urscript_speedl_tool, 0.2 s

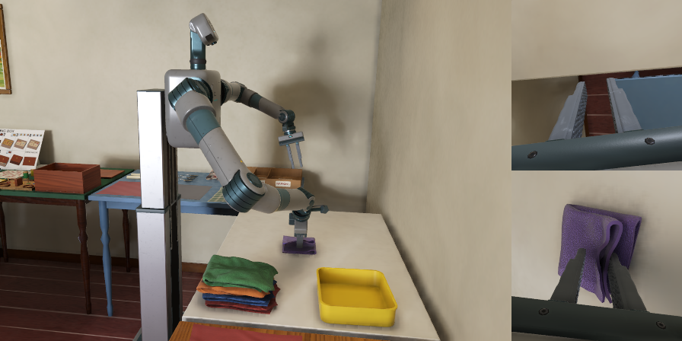R 187 649 1607, 5 83 56, -9 56 -82, 33. L 221 460 2155, 23 95 -23, -96 26 9, 30. Base. Camera 1472, 0 22 98, 100 -2 0

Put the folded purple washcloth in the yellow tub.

speedl(in_tool([0.002, 0.050, -0.038, -0.05, 0.01, -0.01]), a=5) # right
rq_move(190) # right
speedl(in_tool([0.000, 0.000, 0.000, 0.00, 0.00, 0.00]), a=5) # left
rq_move(195) # left
set_base([0.000, 0.000, 0.00])
